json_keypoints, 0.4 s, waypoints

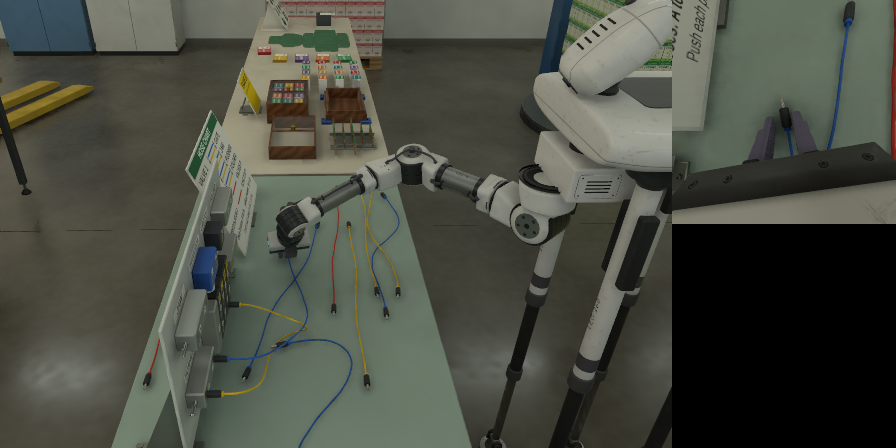R 843 -238 16, 11 -56 -82, -98 -21 1, 25. Base. Camera 763 1075 939, -4 -85 -53, -100 4 1
{"arm": {"points": [829.4, -171.4, 114.6, 864.7, -233.3, 15.5, 821.2, -242.7, 15.9]}, "base": [0.0, 0.0, 0.000]}

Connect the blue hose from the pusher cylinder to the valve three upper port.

{"arm": {"points": [829.5, -172.8, 114.6, 852.8, -237.3, 15.6, 833.3, -241.5, 15.8]}, "base": [0.2, 0.0, 0.000]}
